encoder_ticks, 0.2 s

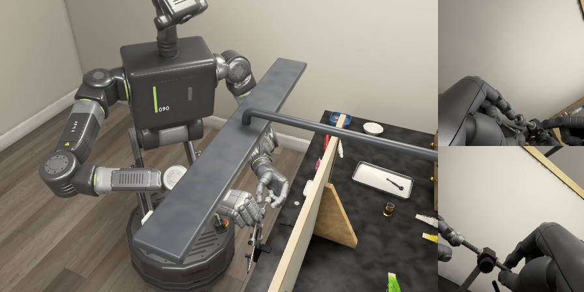R joints 84 28 -80 97 -155 27 -124, 622 68 896, 43 48 -77, 57 52 64, 0, tips 18 40 124, 19 52 125, 7 45 63, -10 43 56, -22 42 51. L joints 18 22 -21 126 -16 -42 125, 556 129 888, 70 -71 -4, -71 -71 0, 11, tips 15 -29 124, 15 -65 125, 6 -44 74, -10 -40 66, -22 -39 60. Torso joints 172. Camera 1148 -219 1597, -74 27 -61, 34 94 0
3008,2368,1139,3147,285,2357,633,0,18,40,124,19,52,125,7,45,63,-10,43,56,-22,42,51,2248,2304,1803,3477,1867,1572,3470,11,15,-29,124,15,-65,125,6,-44,74,-10,-40,66,-22,-39,60,172

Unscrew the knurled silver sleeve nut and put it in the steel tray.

3011,2371,1139,3151,288,2358,633,0,20,61,115,20,34,116,7,45,63,-10,42,56,-22,42,51,2254,2306,1803,3481,1873,1564,3468,10,15,-29,124,14,-65,125,6,-43,74,-10,-40,66,-21,-39,60,172
